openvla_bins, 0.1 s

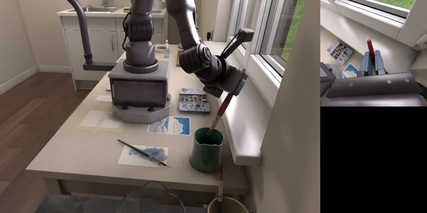R 192 -54 561, 67 22 70, 59 42 -69, 11. Camera 459, 0 -86 -50

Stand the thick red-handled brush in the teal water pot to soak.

124 141 133 128 128 128 0
